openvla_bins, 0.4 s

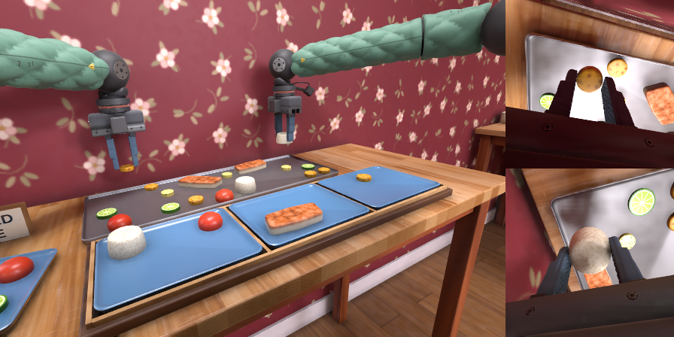R 100 -102 835, 5 95 30, 50 24 -83, 47. L -309 -15 647, 5 95 31, 87 -19 46, 32. Camera 1115, -5 -95 -31

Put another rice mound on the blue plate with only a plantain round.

135 132 112 128 128 128 104 140 131 112 128 128 128 71
